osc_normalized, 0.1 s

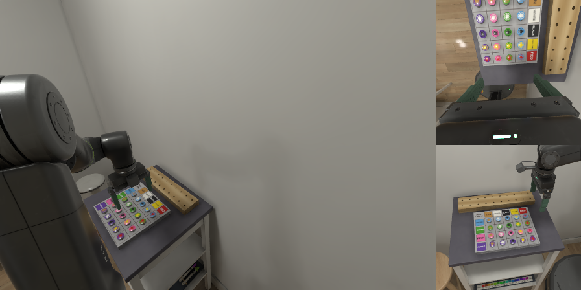R 446 -224 195, 0 0 -100, 1 -100 0, 110. Camera -108 -69 685, 58 -65 -49, -75 -67 0

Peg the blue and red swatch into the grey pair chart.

done
